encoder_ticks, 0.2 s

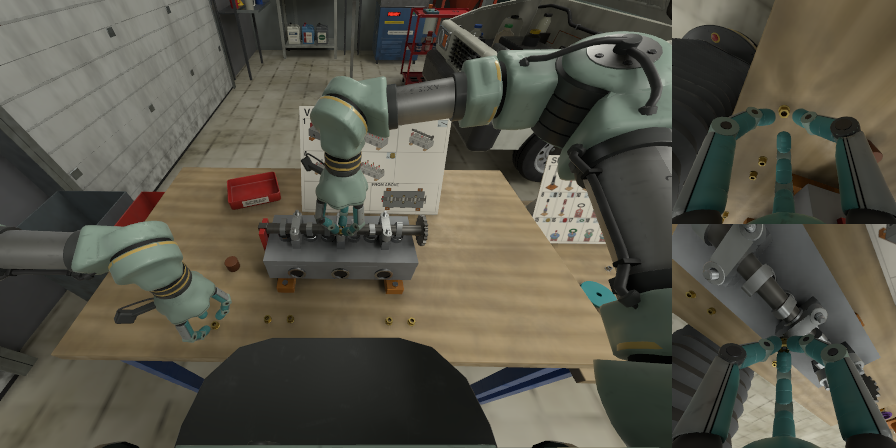R joints 107 14 -104 101 -103 93 -53, 455 -10 1017, 0 0 -100, 31 -95 0, 8, tips 0 -12 147, 10 6 146, -11 6 146. L joints 94 62 -115 142 -132 89 113, 309 267 892, 0 -1 -100, 54 84 -1, 24, tips 0 20 147, 17 -10 146, -17 -10 147. Torso joints 383. Base. Head 0 48. Camera 105 2 1416, 67 0 -74, 0 -100 0
3269,2212,863,3194,880,3102,1446,8,0,-12,147,10,6,146,-11,6,146,3118,2752,740,3660,542,3066,3331,24,0,20,147,17,-10,146,-17,-10,147,383,0,0,2048,2047,2593

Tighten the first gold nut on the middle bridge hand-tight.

3253,2217,884,3195,857,3128,1809,0,0,-2,142,-2,0,139,0,-1,140,3118,2751,740,3660,541,3066,3331,24,0,20,147,17,-10,147,-18,-10,147,383,0,0,2048,2046,2592
